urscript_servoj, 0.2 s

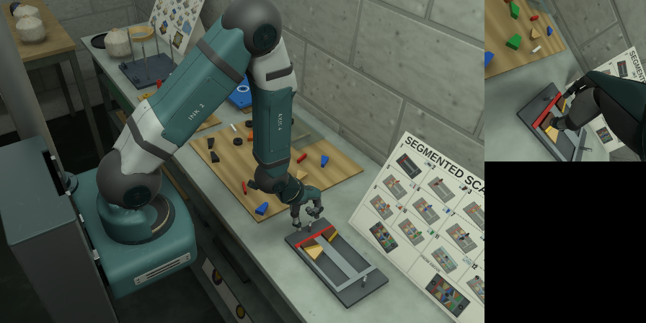R joints 6 40 138 -37 -19, 468 -38 87, 3 -20 -98, 99 17 0, 33, tips 15 14 124, 15 80 125, 6 43 74. Torso joints 789. Base. Camera -55 -600 939, 38 65 -65, 86 -52 -2
servoj([0.1015, 0.7002, 2.4161, -0.6462, -0.3394])
rq_move(168)
set_thumb([0.015, 0.014, 0.124])
set_index([0.015, 0.080, 0.125])
set_middle([0.006, 0.043, 0.074])
set_torso([0.789])
set_base([0.000, 0.000, 0.0000])

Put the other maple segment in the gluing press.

servoj([-0.0431, 0.7064, 2.3598, -0.5944, -0.3235])
rq_move(170)
set_index([0.015, 0.079, 0.125])
set_base([0.000, 0.000, 0.0005])
